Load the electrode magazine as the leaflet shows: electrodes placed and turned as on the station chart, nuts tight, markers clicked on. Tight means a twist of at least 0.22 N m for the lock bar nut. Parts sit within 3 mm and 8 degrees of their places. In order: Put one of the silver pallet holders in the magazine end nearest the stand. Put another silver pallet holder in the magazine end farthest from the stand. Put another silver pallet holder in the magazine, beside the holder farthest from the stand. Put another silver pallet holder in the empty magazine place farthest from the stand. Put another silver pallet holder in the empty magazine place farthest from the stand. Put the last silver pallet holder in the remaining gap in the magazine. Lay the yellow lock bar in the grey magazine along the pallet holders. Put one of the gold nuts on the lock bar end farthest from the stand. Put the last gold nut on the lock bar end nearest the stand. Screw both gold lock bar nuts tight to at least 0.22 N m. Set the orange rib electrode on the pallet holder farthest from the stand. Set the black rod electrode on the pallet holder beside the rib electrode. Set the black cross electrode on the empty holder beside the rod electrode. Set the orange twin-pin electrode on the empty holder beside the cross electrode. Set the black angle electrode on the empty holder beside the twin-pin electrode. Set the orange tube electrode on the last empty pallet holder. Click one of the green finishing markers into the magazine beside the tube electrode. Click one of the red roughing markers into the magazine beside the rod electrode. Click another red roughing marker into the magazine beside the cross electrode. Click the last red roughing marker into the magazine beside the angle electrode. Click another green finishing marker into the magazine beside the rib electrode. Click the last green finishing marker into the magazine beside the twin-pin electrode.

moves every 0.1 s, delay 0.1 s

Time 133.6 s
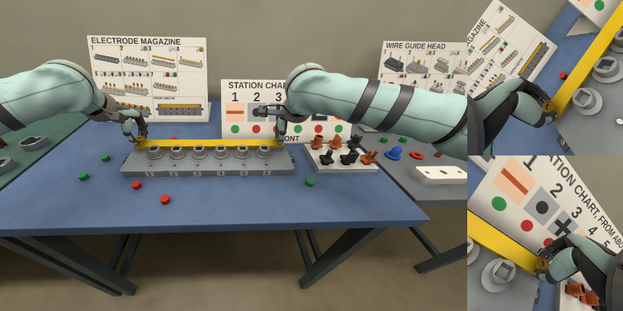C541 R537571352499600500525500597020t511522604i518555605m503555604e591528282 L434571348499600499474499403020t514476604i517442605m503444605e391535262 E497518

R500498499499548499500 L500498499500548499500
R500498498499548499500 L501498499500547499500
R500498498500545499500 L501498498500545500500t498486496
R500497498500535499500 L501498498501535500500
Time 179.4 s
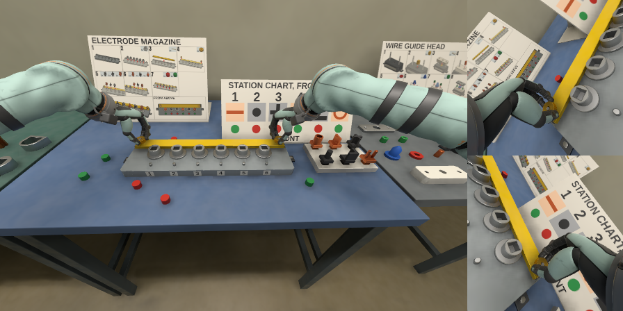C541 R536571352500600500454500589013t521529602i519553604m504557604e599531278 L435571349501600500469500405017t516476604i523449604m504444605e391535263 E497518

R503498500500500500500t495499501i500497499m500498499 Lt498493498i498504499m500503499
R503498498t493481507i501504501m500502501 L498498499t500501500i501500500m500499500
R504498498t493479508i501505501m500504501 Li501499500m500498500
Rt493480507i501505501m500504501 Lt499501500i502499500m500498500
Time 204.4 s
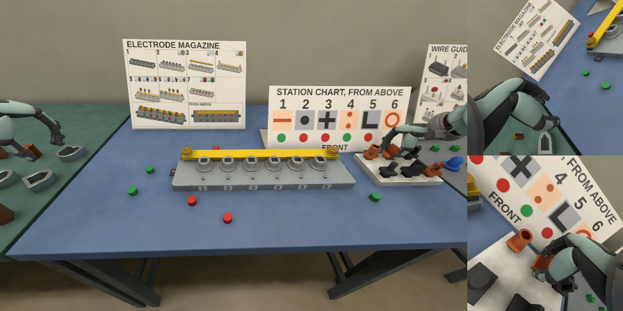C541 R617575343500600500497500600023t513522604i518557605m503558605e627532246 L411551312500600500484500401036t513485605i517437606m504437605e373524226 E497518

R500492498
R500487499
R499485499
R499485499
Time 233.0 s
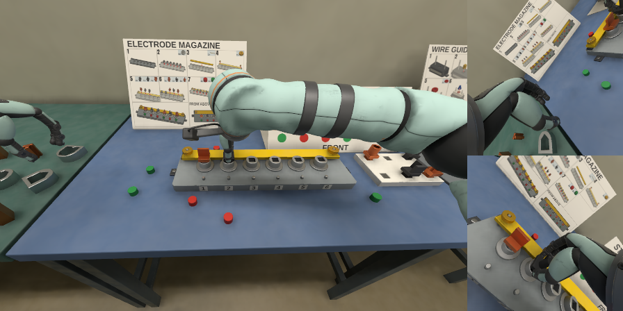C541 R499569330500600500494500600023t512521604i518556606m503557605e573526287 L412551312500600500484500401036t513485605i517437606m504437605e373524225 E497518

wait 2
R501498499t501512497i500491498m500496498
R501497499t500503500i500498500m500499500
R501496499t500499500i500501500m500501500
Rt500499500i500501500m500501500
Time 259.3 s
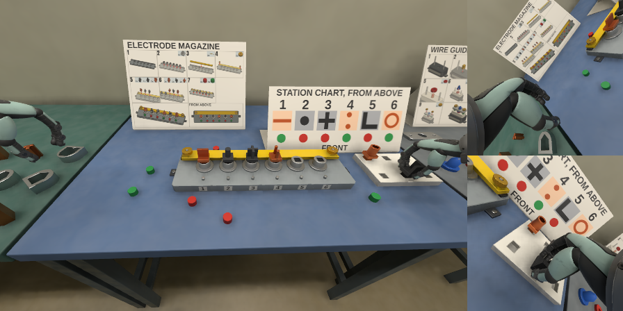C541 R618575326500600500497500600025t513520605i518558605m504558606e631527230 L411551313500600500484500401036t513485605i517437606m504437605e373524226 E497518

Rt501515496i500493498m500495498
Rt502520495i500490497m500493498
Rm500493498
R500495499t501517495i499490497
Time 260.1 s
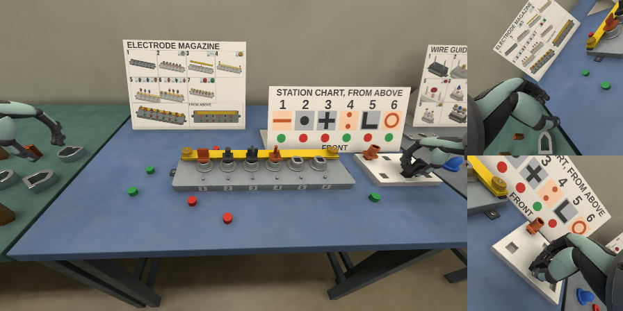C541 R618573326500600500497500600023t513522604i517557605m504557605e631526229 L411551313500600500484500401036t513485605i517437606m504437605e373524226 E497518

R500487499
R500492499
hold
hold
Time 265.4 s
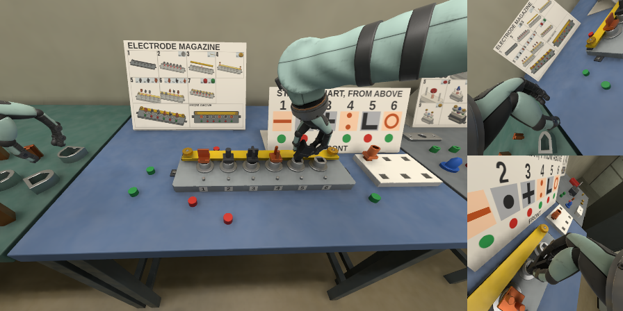C541 R547564332483598508599517504023t512522604i518557605m503558605e576496271 L412551313500600500484500401036t513485605i517437606m504437605e373524226 E497518

hold
hold
hold
R500500499499498498500
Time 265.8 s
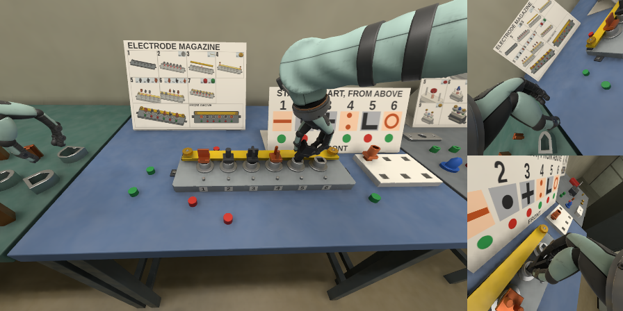C541 R547564332483598508599517504023t512522604i518557605m503557605e576496271 L412551313500600500484500401036t513485605i517437606m504437605e373524226 E497518

R500502500499496496500
R501502499500497496500
R502501498
R502500497499500499500
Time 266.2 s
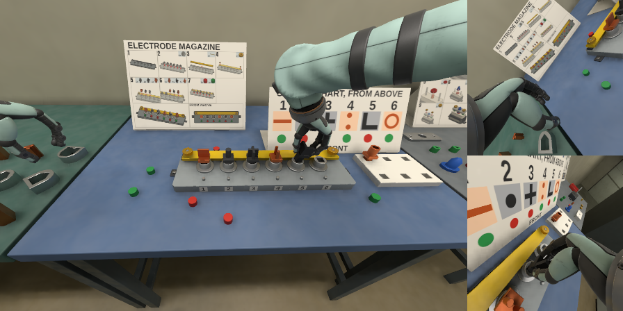C541 R547565332487599506599512507023t512522604i518557605m503557605e575497271 L412552313500600500484500401036t513485605i517437606m504437605e373524225 E497518

R502500498498500499500t502517495
R501500500497500497500
R499501501495500495500
R498502501494500494500
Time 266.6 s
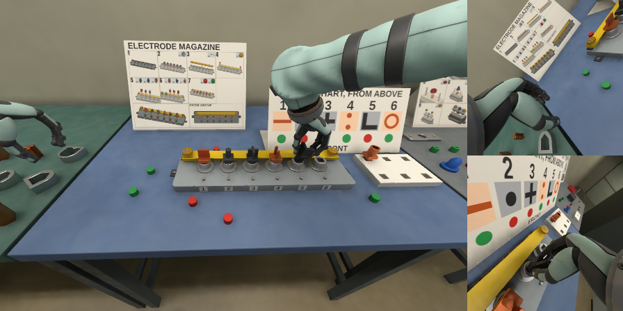C541 R547566332492600501599508507023t513522604i518557605m503557605e571498273 L412551313500600500484500401036t513485605i517437606m504437605e373524226 E497518

R498502502495500494500
R498503502495500494500
R498504501496500495500
R499504500497500497500
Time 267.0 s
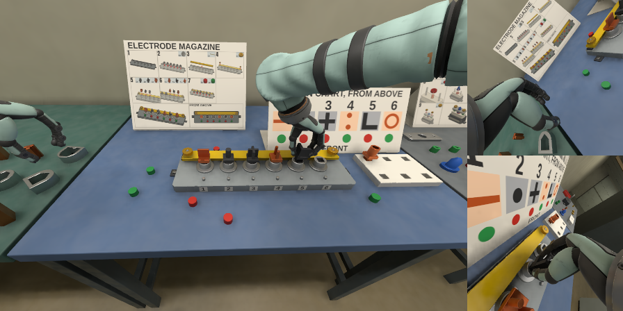C541 R546568333501600493600500506023t513522604i518557605m503557605e564500276 L412551313500600500484500401036t513485605i517437606m504437605e373524225 E497518

R500504499
R501504499500500499500
R501502499
hold
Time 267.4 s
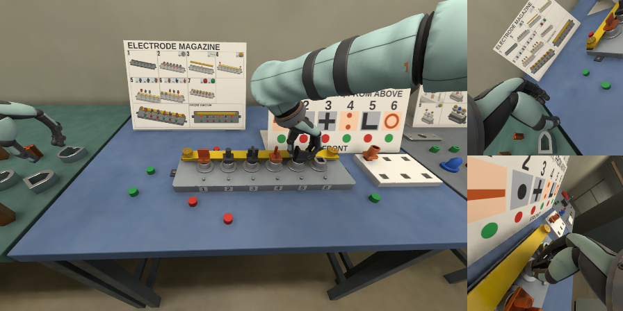C541 R546570333503600492600498506023t513522604i518557605m503557605e562501277 L412551313500600500484500401036t513485605i517437606m504437605e373524226 E497518

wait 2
R501498499t501511498i500494499m500496499
R501497499t500502500i500499500m500499500
R501497499t500499500i500501500m500501500
Rt500499500i500501500m500502500
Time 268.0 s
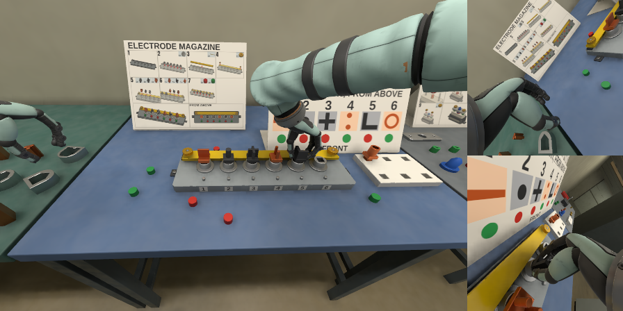C541 R546569333503600492600498506025t513520605i518558605m503558606e562501277 L412552313500600500484500401036t513485605i517437606m504437605e373524226 E497518

Rt500499500i500502500m500502500
R501495499t500498500i500503500m500503500
R502483499500499501500t500494500i500506500m500505500
R506470499500496501500t500495500
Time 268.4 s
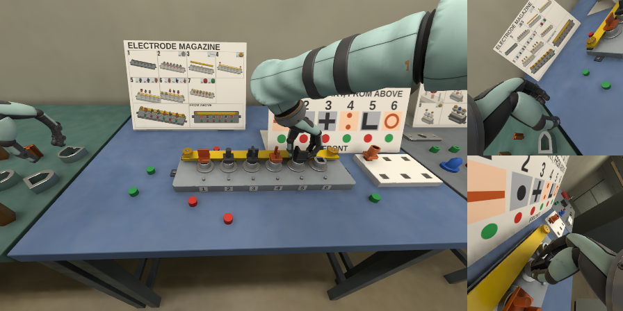C541 R546568333503600492600498507030t513518605i518561605m503561606e563500276 L412551313500600500484500401036t513485605i517437606m504437605e373524225 E497518

R521462502501485500500i500502500
R537463504501472500500
R547475505501465501500
R550489506502463502500
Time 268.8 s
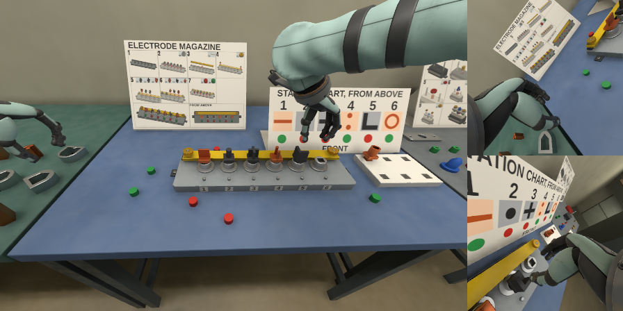C541 R557553335504600494593499536037t512514605i518564605m503564606e583496269 L412552313500600500484500401036t513485605i517437606m504437605e374524226 E497518

R551499507502462502500
R550504507502461501500i500501500
R551508507501461502500
R551511506501462502500
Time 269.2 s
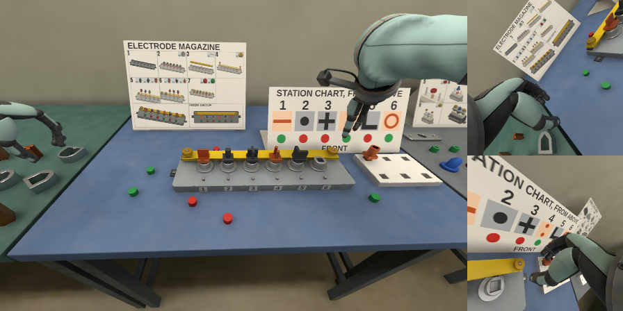C541 R579553339503600498558500582038t512514605i518564605m503564606e612510257 L411551313500600500484500401036t513485605i517437606m504437605e373524226 E497518

R549515506501463502500
R545519506500465502500
R534519505500473502500
R522517503501483502500
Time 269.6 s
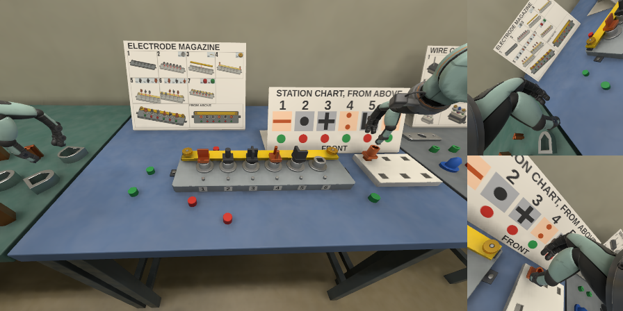C541 R599561342501600499508500600038t512514605i518565605m503564606e623521248 L411551313500600500484500401036t513485605i517437606m504437605e373524226 E497518

R510510501500492501500
hold
R499499499
hold
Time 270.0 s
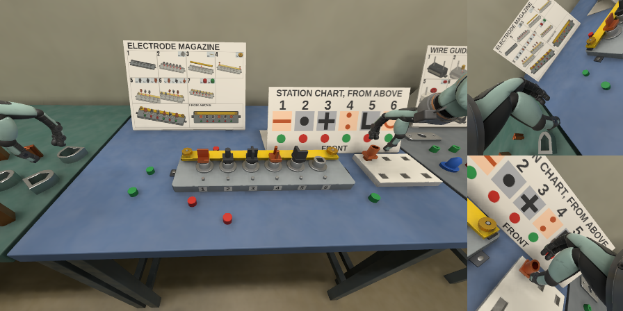C541 R603565342500600500497500600038t512514605i518565605m503564606e624522247 L411551313500600500484500401036t513485605i517437606m504437605e373524226 E497518

hold
hold
R499498499
R498498499
hold
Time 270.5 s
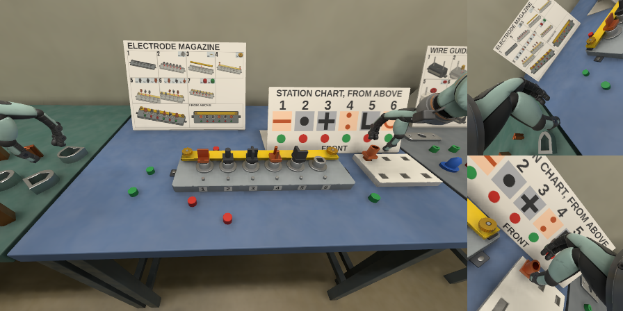C541 R603565342500600499497501600038t512514605i518565605m503564606e624522248 L411551313500600500484500401036t513485605i517437606m504437605e373524226 E497518

hold
hold
R500508500
R500518500501501500500
R500520500
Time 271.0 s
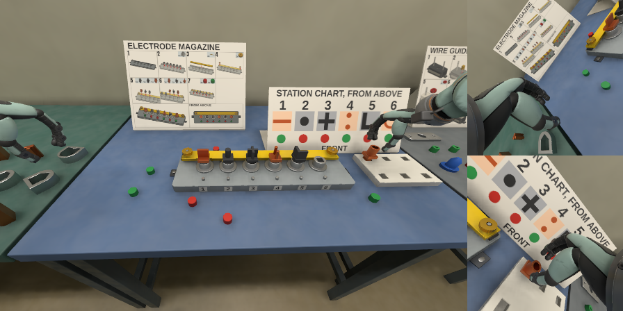C541 R602568343500600500497500600038t512514605i518565605m503564606e624523248 L411551313500600500484500401036t513485605i517437606m504437605e373524226 E497518

R500518499t500504499i500498500m500496499
R500513498t500506500i500495501m500494500
R500508498i500495500
Rt500504500i500495500m500495500
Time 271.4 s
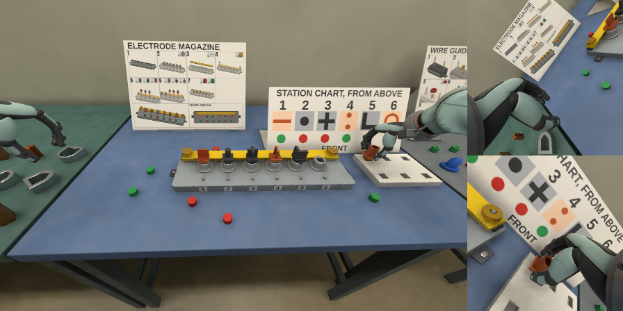C541 R602575343500600500498500600030t513518605i518562606m503560605e624524248 L411551313500600500484500401036t513485605i517437606m504437605e373524226 E497518

Rt500505500i500493500m500499500
Rt500505500
Rt500501500i500499500m500498500
Rt501507498i500495498m500495499
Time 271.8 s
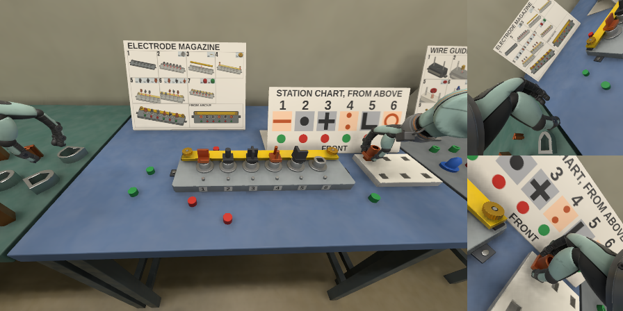C541 R602576343500600500498500600025t513520605i518558606m503559606e624525248 L411551313500600500484500401036t513485605i517437606m504437605e373524226 E497518

Rt501514496i499491497m500493498
Rt502518494i499488496m500493497
R500498499
R500495499t501518495i500488497m501493498
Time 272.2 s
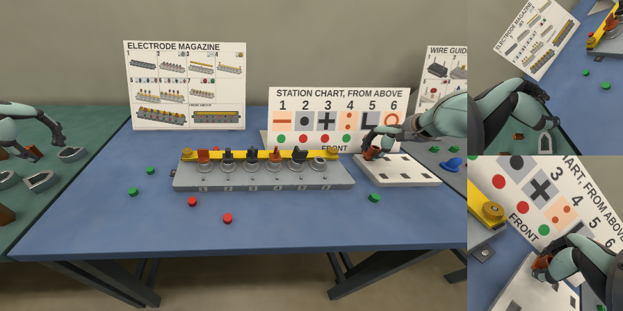C541 R602576343500600500498500600023t513521604i517557605m503557605e624525248 L411551313500600500484500401036t513485605i517437606m504437605e373524226 E497518

R500492499
R500488499
R499485499
R499484499
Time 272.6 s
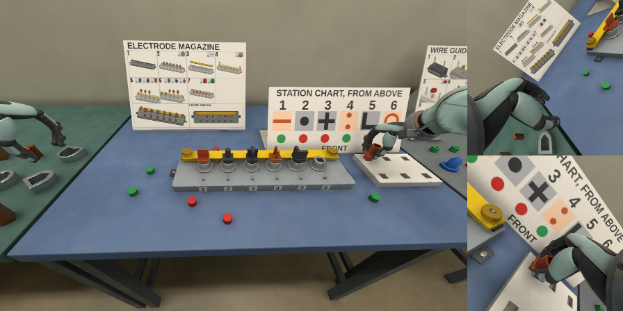C541 R602573343500600500498500600023t512521604i518557605m504557606e624524248 L411551313500600500484500401036t513485605i517437606m504437605e373524226 E497518

R500486498
R500491498i499489496m500492497
hold
hold
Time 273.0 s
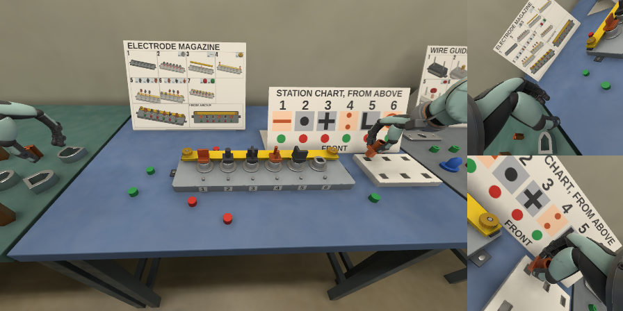C541 R602569343500600500498500600021t512523604i518555605m504557606e624523248 L411551313500600500484500401036t513485605i517437606m504437605e373524226 E497518

hold
R489494496501500501500t502518494i500489497
R477489493502500503500e498494500
R464484489503500504500
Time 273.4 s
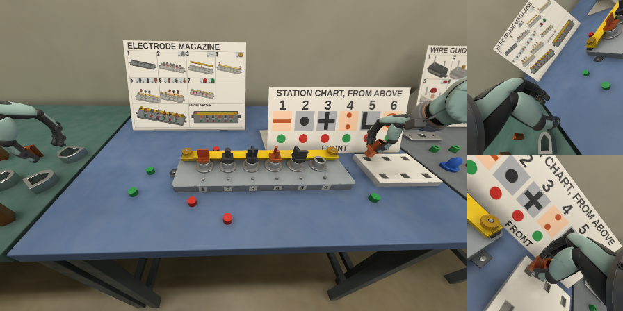C541 R600568342499600501498499600021t512522604i518555605m504556605e624523247 L411551313500600500484500401036t513485605i517437606m504437605e373524226 E497518

R454481486505501505500
R449483485505501506500
R448486485505500506500
R451492485505500505500
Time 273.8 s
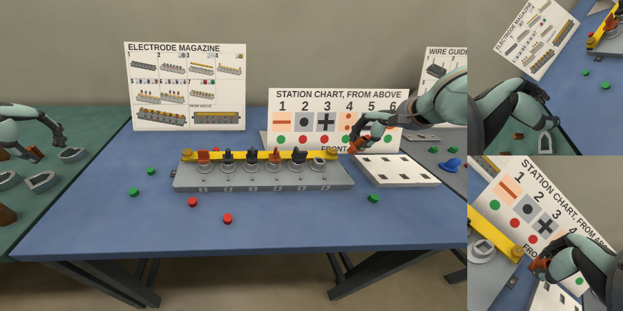C540 R579562337491599508499492600020t513523604i518555605m504556605e623521247 L411552313500600500484500401036t513485605i517437606m504437605e373524226 E497518

R456498486504500505500
R469506490503500504500
R483511494e495498507
R494508497500499502500
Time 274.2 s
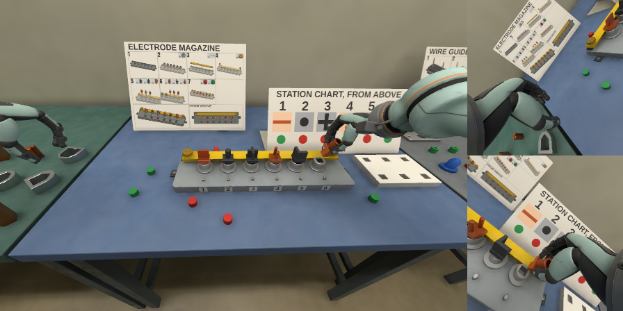C540 R562563333486598514500486599020t513523604i518555605m504556605e621519250 L412552313500600500484500401036t513485605i517437606m504437605e373524226 E497518

R499501499500499501500
hold
hold
hold
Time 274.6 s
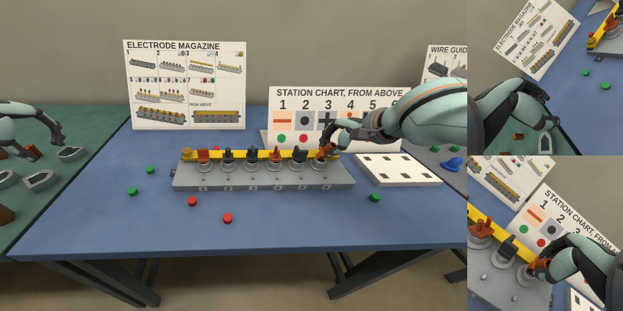C541 R561564332485598514500486599020t513523604i518555605m504556605e621519249 L412551313500600500484500401036t513485605i517437606m504437605e373524226 E497518

hold
R500499498500499500500
R501501498501498500500
R502502497501497500500
R503502497t503517495
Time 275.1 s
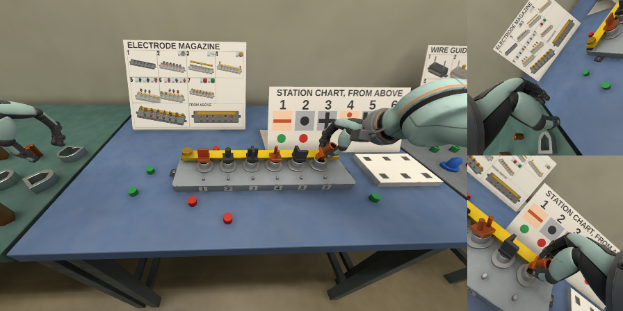C541 R561564332485598514498485599020t513523604i518555605m504556605e622519249 L411551313500600500484500401036t513485605i517437606m504437605e373524226 E497518

R503502498499500499500
R502502498
R500503499497500498500
R500498500500500500500
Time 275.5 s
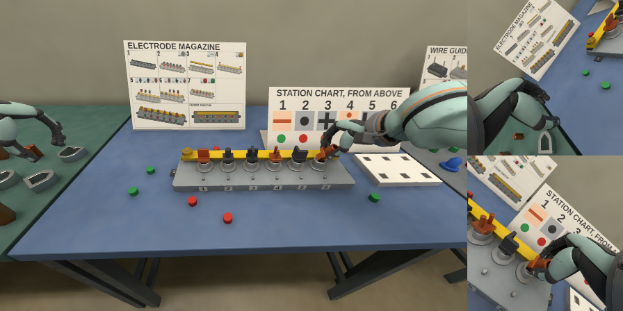C541 R562565332485598514497485599020t514522604i518555605m504556605e622519249 L411551313500600500484500401036t513485605i517437606m504437605e373524226 E497518

hold
hold
R501499498
hold
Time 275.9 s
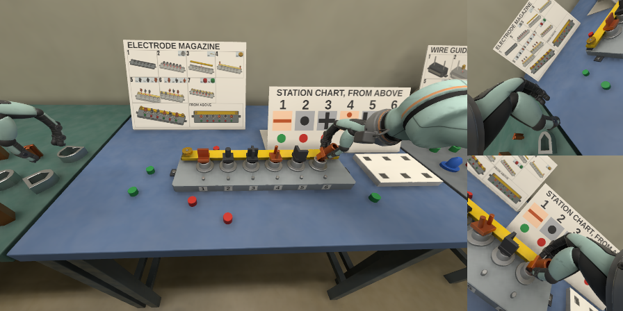C541 R562564332485598514497485599020t514522604i518555605m504556605e622520248 L411551313500600500484500401036t513485605i517437606m504437605e373524226 E497518

hold
R499498500
R498497500
R499497500
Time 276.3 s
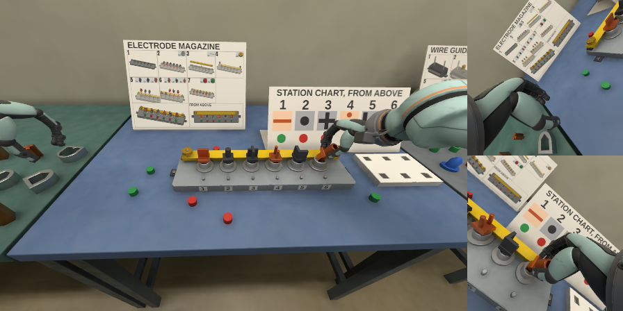C541 R562564332485598514497485599020t514522604i518555605m504556605e622519249 L411551313500600500484500401036t513485605i517437606m504437605e373524226 E497518

Rt500518495
hold
hold
R499497499499498495500
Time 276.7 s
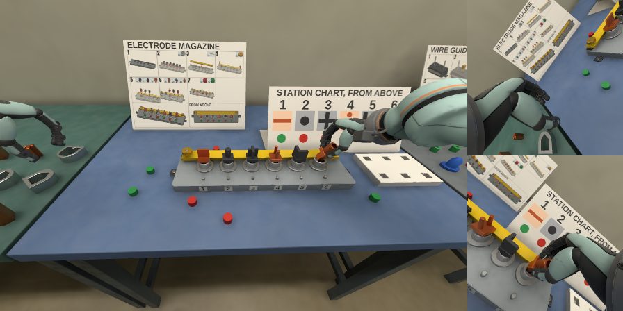C541 R562564332485598514497485599020t513522604i518555605m504555605e622519249 L411551313500600500484500401036t513485605i517437606m504437605e373524226 E497518

R498497500499497490500
hold
R499498499500500498500
hold
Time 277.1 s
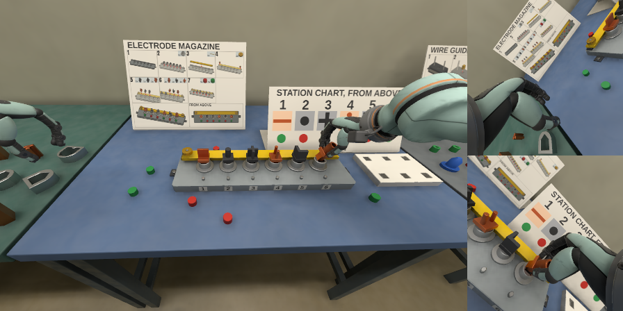C541 R562564332494599513493487599020t513523604i518555605m504555605e620518251 L412551313500600500484500401036t513485605i517437606m504437605e373524226 E497518

hold
hold
hold
R501499499500501500500
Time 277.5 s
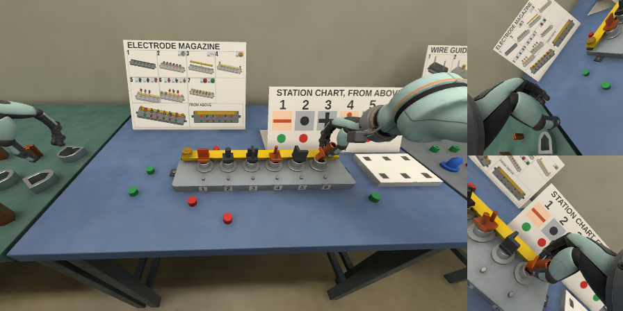C541 R561564332494599513493487599020t513523604i518555605m504555605e620518251 L411551313500600500484500401036t513485605i517437606m504437605e373524226 E497518

R501502499500504501500
R501503499500504501500
R501503498
R500499500500500500500
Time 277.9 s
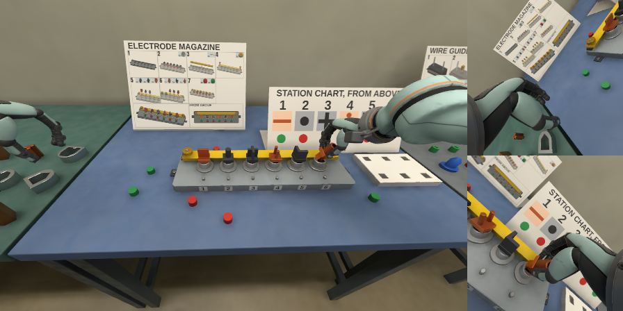C541 R562564332493599513497486599020t513523604i518555605m504555605e620518252 L412551313500600500484500401036t513485605i517437606m504437605e373524226 E497518

hold
R500500500
Rt503518495m500495499
hold
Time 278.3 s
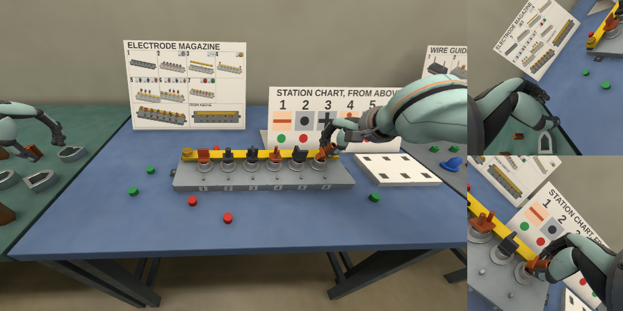C541 R562564332494599514497486599020t513523604i518555605m504555605e620518252 L412551313500600500484500401036t513485605i517437606m504437605e373524226 E497518

hold
hold
R499500499
R500498499
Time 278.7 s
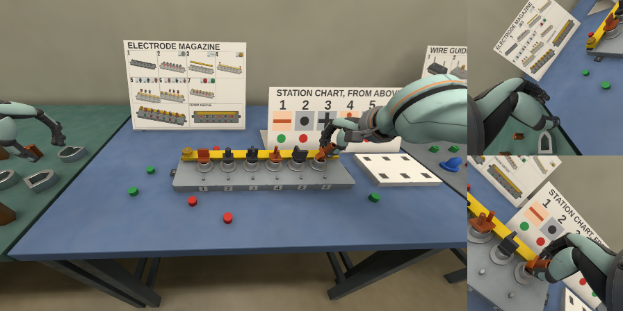C541 R562564332494599514497486599019t514522605i518555605m504554605e620518252 L411551313500600500484500401036t513485605i517437606m504437605e373524226 E497518

R500498499
hold
hold
hold
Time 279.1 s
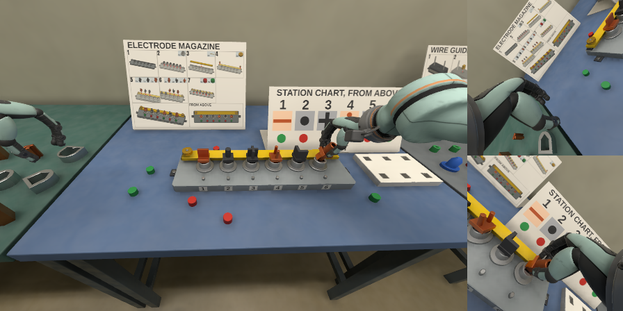C541 R562564332494599513497486599019t514523605i518555605m504554605e620518251 L412551313500600500484500401036t513485605i517437606m504437605e373524226 E497518

R500500499499499500500
R501502499499498499500
R501503499
R502503498t501518494
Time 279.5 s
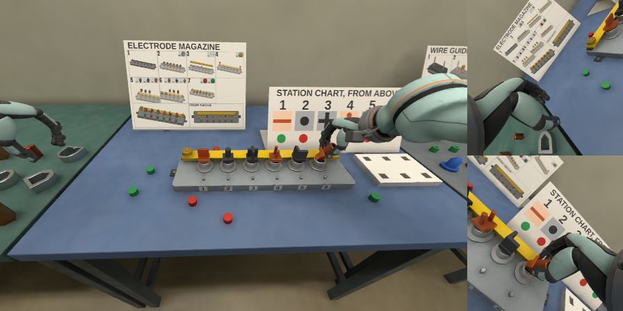C541 R562564332494599513495487599019t514523605i518555605m504554605e620518252 L412551313500600500484500401036t513485605i517437606m504437605e373524226 E497518

R502503498499500499500
R501503499498500498500
R500499500500500501500
hold
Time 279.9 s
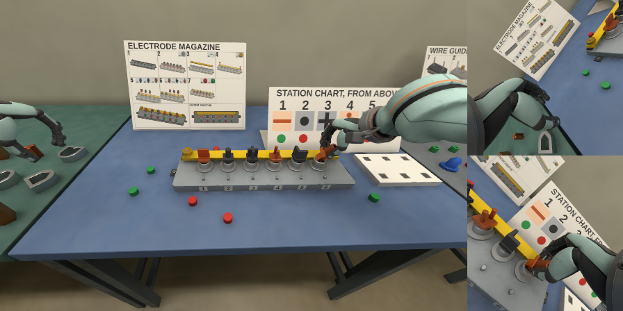C541 R562564332494599512495487599019t514523604i518555605m504554605e620518251 L412551313500600500484500401036t513485605i517437606m504437605e373524226 E497518

R501499499
hold
hold
hold
R500498500
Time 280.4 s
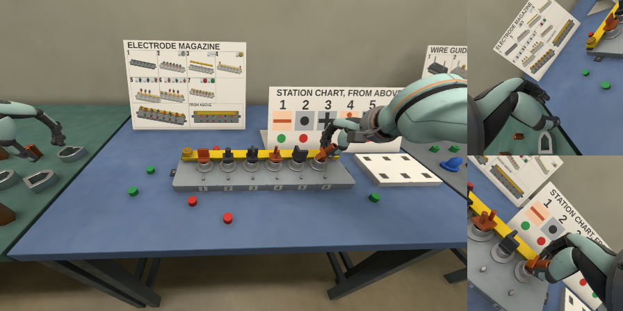C541 R562564332494599513495487599019t513523604i518555605m504555605e620518251 L412551313500600500484500401036t513485605i517437606m504437605e373524226 E497518

R499497501
hold
hold
hold
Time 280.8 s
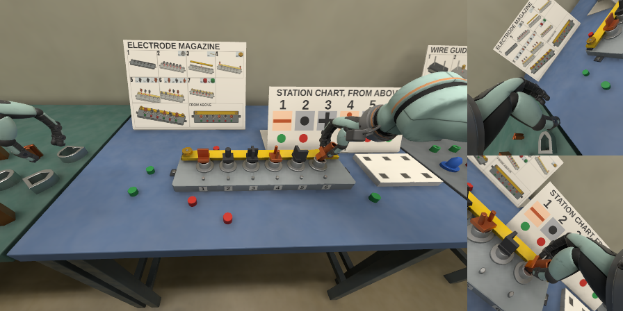C541 R562564332494599512495487599019t513523604i518555605m504555605e620518251 L412551313500600500484500401036t513485605i517437606m504437605e373524226 E497518

R500500499500501499500
R500502499500503499500
R500504498501504499500
R501504498
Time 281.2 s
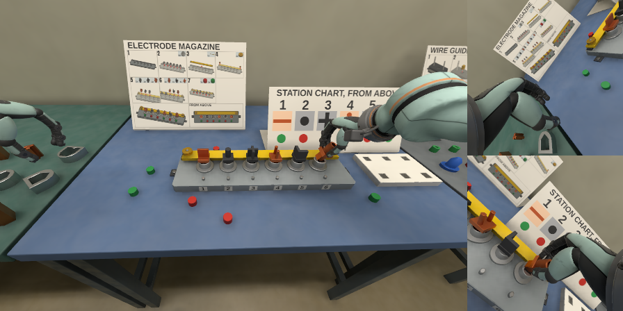C541 R562564332495599513498487599019t513523604i518555605m504555605e620518252 L412551313500600500484500401036t513485605i517437606m504437605e373524226 E497518

R501498500500499500500
hold
R500499500
hold
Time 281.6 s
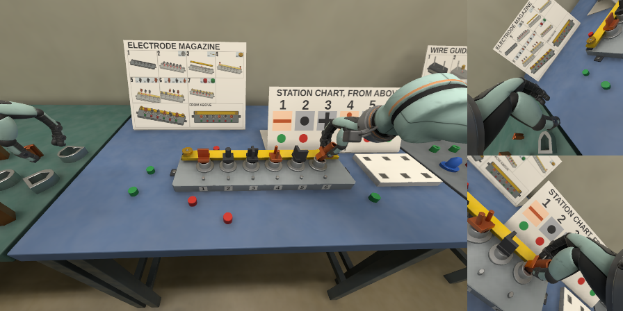C541 R562564332495599514498486599019t513523604i518555605m504555605e620518252 L411551313500600500484500401036t513485605i517437606m504437605e373524226 E497518

hold
hold
R500499499499501500500
hold
